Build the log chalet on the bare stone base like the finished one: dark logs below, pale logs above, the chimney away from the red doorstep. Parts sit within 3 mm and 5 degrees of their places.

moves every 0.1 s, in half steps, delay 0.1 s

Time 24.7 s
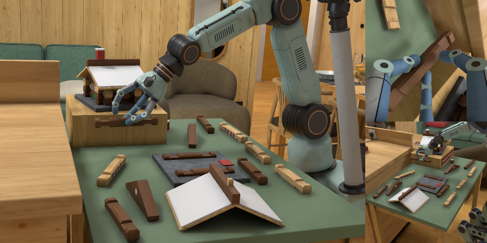C514 R464577567439576478432465565032t500481647i528516647m482511648e573498617

R548502487500466500500
R548504487500466500500
R548504485502466500500
R550506483502464500500
R554510483500462500500
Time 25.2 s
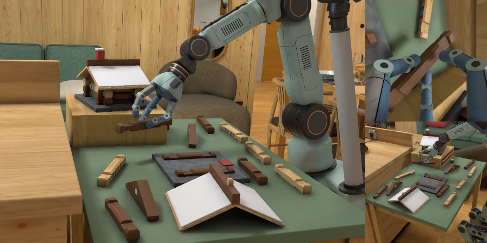C514 R478577562449576460416464540032t500481647i528516647m482511648e581496621

R558510481500458500500
R564510479500454500500
R566514479500452500500
R566516479500452500500
R566516479500450500500
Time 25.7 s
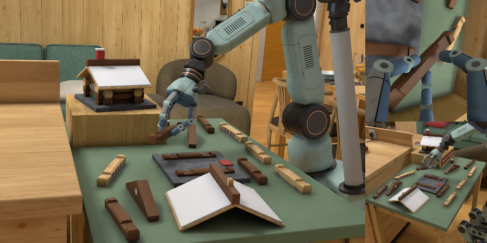C514 R495581556469576443407464503032t500481647i528516647m482511648e586494623

R566516479500450498500
R566518477500452498500
R568520477500452500500
R568520477500452500500
R564520479500452500500
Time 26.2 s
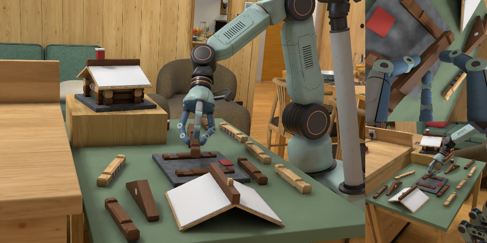C514 R514586549496576435415463462032t500481647i528516647m482511648e585495623

R554518481500458500500
R546514483500466500500
R526506491500482498500
R508502498500494498500
hold
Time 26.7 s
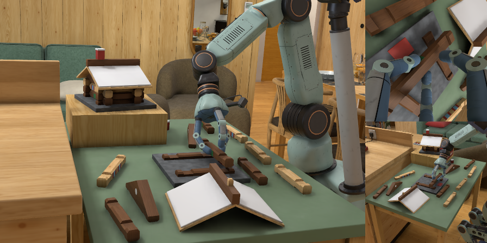C514 R526589545515576437430463439032t500481647i528516647m482511648e581496621

R500500500
hold
R500506498498502502500
R498514496498504502500
R498518496
R500518498500502500500
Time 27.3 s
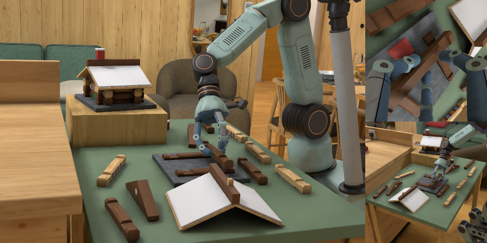C514 R526590545514575436429462440032t500481647i528516647m482511648e581496621

R502514500
R500512502
R498508500
R500506500
hold
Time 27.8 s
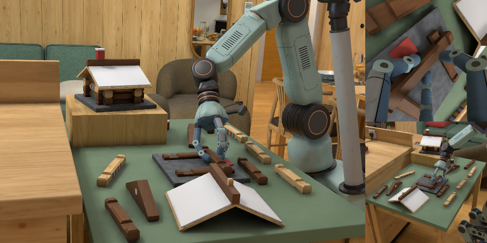C514 R526594545513575436429462441032t500481646i528516647m482511648e579496620

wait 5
R502500498
hold
hold
Rt500500501m500499499
Rt500500501m500500499
Rt500499500i501501500m499500500
Rt500497499i503502500m498501500
R500498500t500495499i505503500m496502500
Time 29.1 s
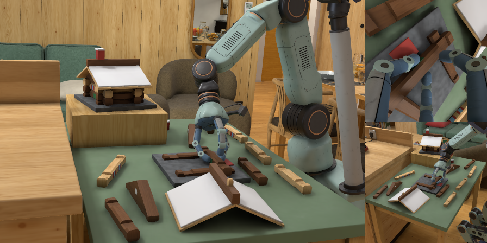C514 R526594545513575436429462441034t500480648i528516647m480512648e579496620

R500494500t500490499m491505499
R500480500t500492500i501500500m493504499
R498468506i496498500m496502499
R487462532502502500500i495497500
R475464561m500499500
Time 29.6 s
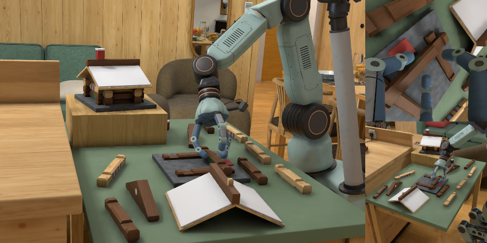C514 R526590545513575436429462441049t500470646i531518647m473516647e581496621

R470476579502504498500
R468488585504504498500
R471494575504504498500
R477498556
R489500530
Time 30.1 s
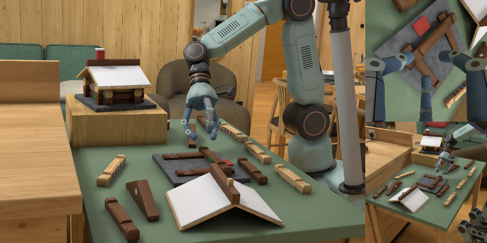C514 R518585565512577437426464443046t500469647i527516647m473516647e585495622

R496500510502500500500
hold
hold
B499498500
B496494500
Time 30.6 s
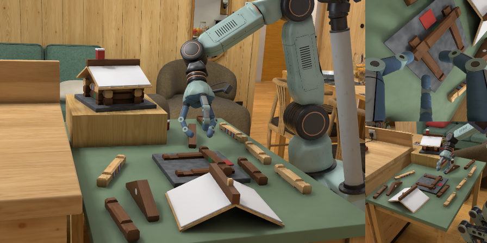C514 R517584569512577438426465442046t500469647i527516647m473516647e584495622

B493489500
B490483500
B487478501
B484473501
B482470500
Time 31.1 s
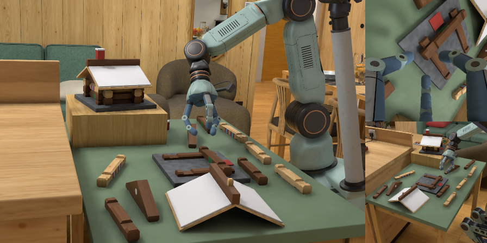C514 R520585576512577438426465442046t500469647i527516647m473516647e588495630

B480467500
B479465501
B479465501
B480465500
B480466500
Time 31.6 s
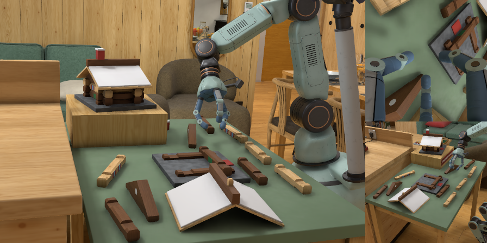C514 R529584595512577438426465442046t500469647i527516647m473516647e596495649

B481469501
B483472501
B485475500
B489480500
B492486500
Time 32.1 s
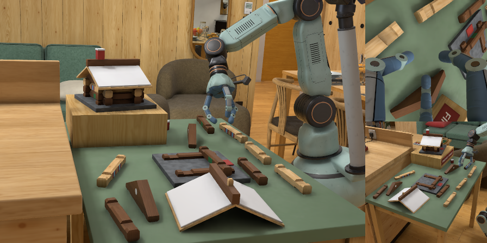C514 R537584613512577438426465442046t500469647i527516647m473516647e604495667

B495492500
hold
hold
hold
hold
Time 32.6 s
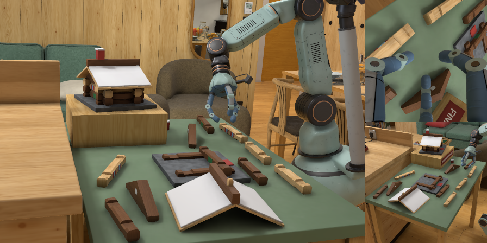C514 R538584617512577438426465442046t500469647i527516647m473516647e606495671

R494500516
R487500532502502500500
R481502550502502498500
R475502567502502498500
R468502579504504498500
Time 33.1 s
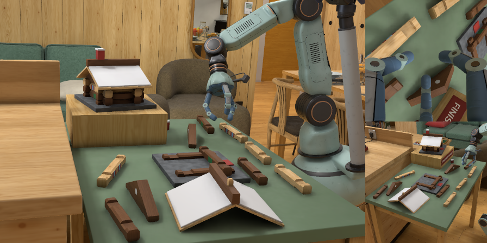C514 R536585624512578438426466443046t500469647i527516647m473516647e605495671

R466504587504504498500
R466504587504504498500
R468504581504504498500
R475502565
R483502546502502498500
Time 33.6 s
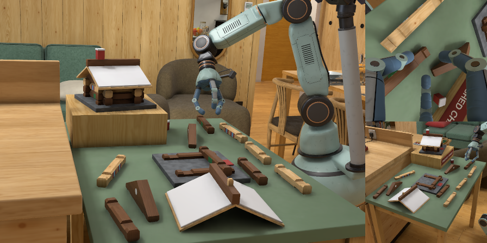C514 R527585646511579440423469445046t500469647i527516647m473516647e597497672

R490500524
hold
hold
hold
hold
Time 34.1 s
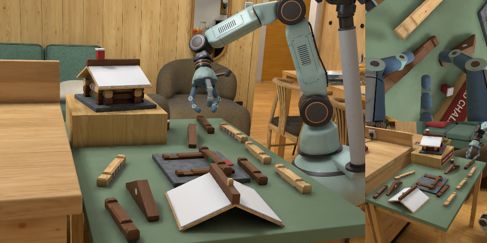C514 R525585652511580440422470445046t500469647i527516647m473515647e594498673

hold
R498500500
hold
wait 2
R496524500502500502500
R494546502
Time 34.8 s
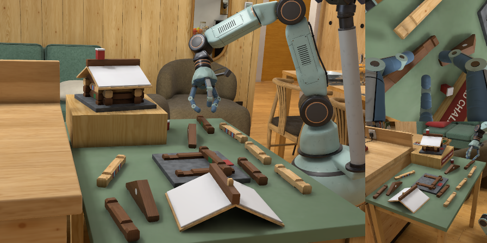C514 R524586653511580441422470445046t500469647i527516647m473516647e594498673

R496548502
R500536502
R502528500
R500522500
R500516500
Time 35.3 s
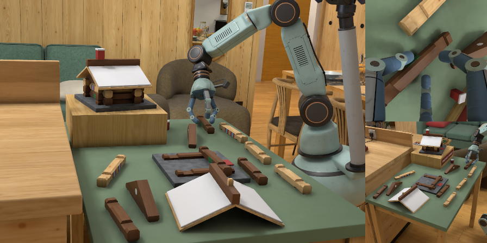C514 R524597653511580441422470445046t500469647i527516647m473515647e589500674

R500510500
hold
hold
hold
Rt500511500i501501500m509495500
hold
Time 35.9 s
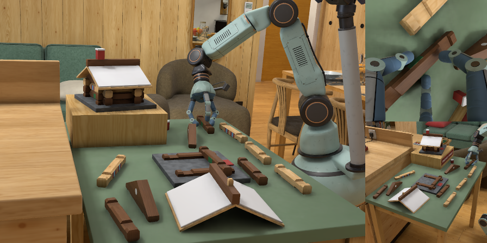C514 R524599653511580441422470445046t500470647i527516647m473515647e588501674

hold
Rt500505500
Rm503498500
Rt500504499m504497499
Rt500505499m506496498
Rt500505498m507495497
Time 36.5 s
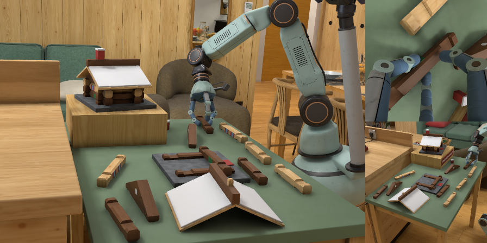C514 R524598653511580441422470445034t500480647i528516647m481512648e588501674

Rm507494496
Rt500504497m507492495
hold
hold
R500486500
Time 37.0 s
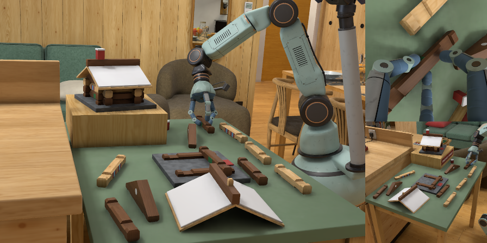C514 R524599653511580441422470445033t500480647i528516647m483511646e588501674

R500468500
R500450500
R498438496
R494428490500498498500
R492428482500496498500
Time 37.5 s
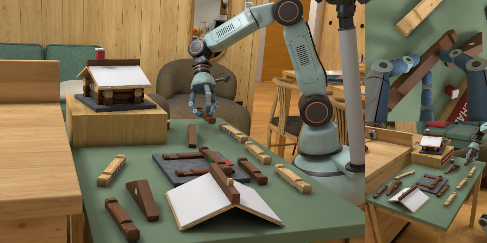C514 R523589653511580441422470445033t500480646i528516647m483511646e593499673

R490446476500496496500
R489466474500496496500
R492486484
hold
hold
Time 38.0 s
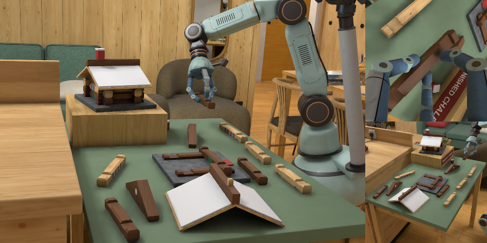C514 R521576647514580442423472442033t500480646i528516647m483511646e594498672

hold
B500501500
B501503500
R500498500500498500500 B502506500
B503510500
R500500498 B504513500
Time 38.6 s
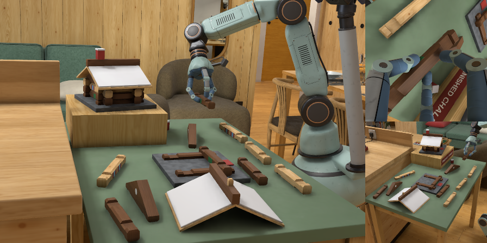C514 R521576646515580442424472442033t500480646i528516647m483511646e593498671

B504516500
B505519500
B506522500
B507525499
B507527499
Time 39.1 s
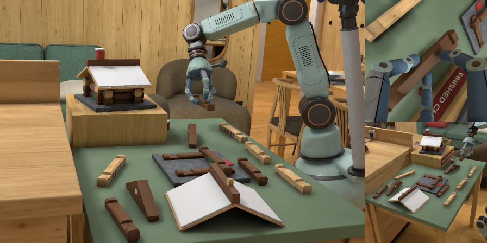C514 R520576636515580442424472442033t500480646i528516647m483511646e592498661

B508530500
B509531500
B510534500
B509535500
B510537500
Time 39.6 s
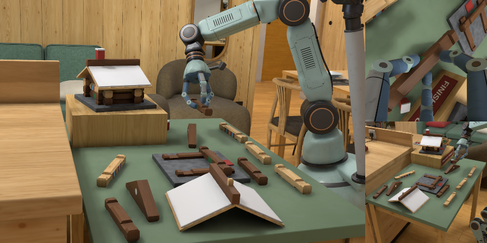C514 R517576620515580442424472442033t500480646i528516647m483511646e590498644

B510537499
B511538499
B511538500
B511539500
B510538499
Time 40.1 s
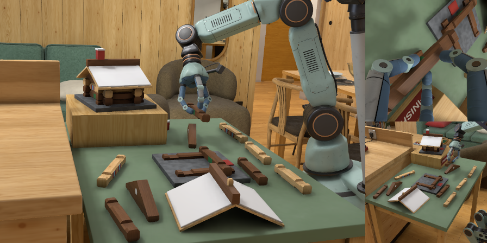C514 R514576599515580442424472442033t500480646i528516647m483511646e586498623

B510538499
B510539500
B511538500
B510536500
B509534500
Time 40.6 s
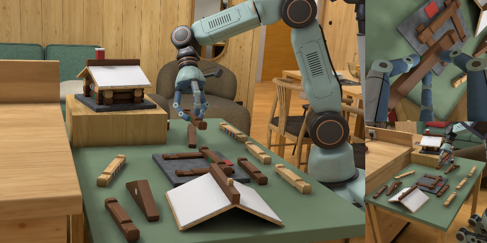C514 R511576577515580442424472442033t500480646i528516647m483511646e583498602

B509533499
B509532499
B508530500
B507527500
B507523500
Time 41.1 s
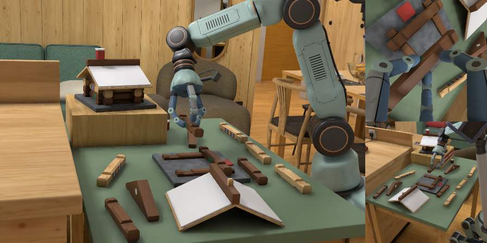C514 R508576559515580442424472442033t500480646i528516647m483511646e581498583

B506521500
B505519500
B504515500
B504512500
B503509500
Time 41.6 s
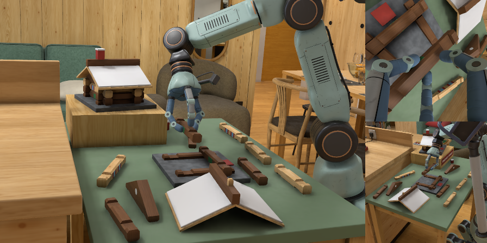C514 R506576547515580442424472442033t500480646i528516647m483511646e579498572

B502506499
B500503500
hold
hold
hold
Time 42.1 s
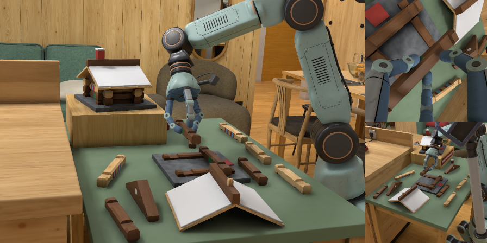C514 R506576545515580442424472442033t500480646i528516647m483511646e578498569

R496512492500498498500
R494526484500496498500
R489540474502494498500
R487548468502494496500
R487546470502494496500
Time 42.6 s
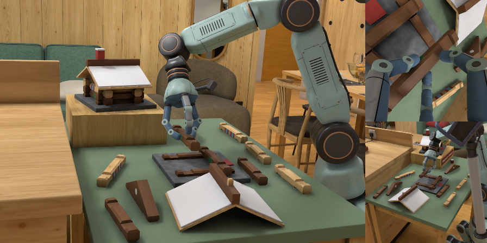C514 R505581542517580443425473440033t500480646i528516647m483511646e575500569

R490536478502496498500
R496520488
hold
R500500500500500500500
hold
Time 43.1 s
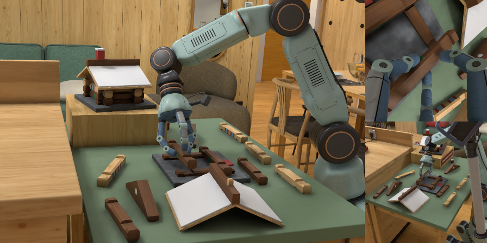C514 R503589537521581445426476437033t500480646i528516647m483511646e569503568

R500502500
R500510502504500496500
R500518504508502494500
R500520504
R500518502502500498500
R500514500
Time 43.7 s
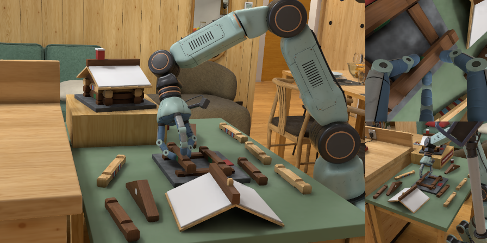C514 R503592537523582447425480437033t500480646i528516647m483511646e567504568

R500512500
R500508500
R500506500
hold
hold
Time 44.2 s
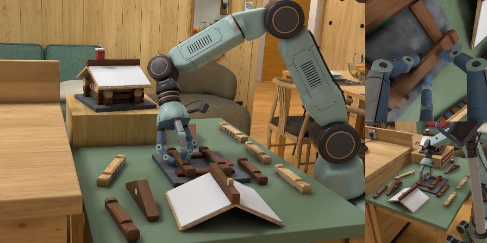C514 R503595537523582447425481437033t500480646i528516647m483511646e566505568

hold
Rt500501500m499499500
R500502500t500499500m501500500
Rt500498500i502501500m498501500
Rt500496500i504502500m497502500
Rt500487500i508505500m489505500
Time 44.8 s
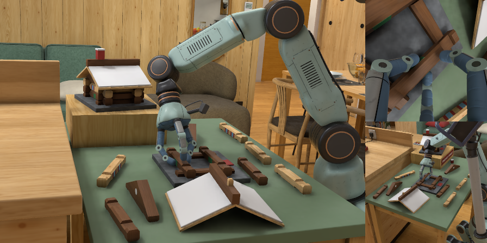C514 R503595537523582447425480437035t500478647i528517647m483513646e565505568

Ri504502500m489505501
Rt500492500i499500500m491503501
Ri496497500
Rm494501501
Rm493501501
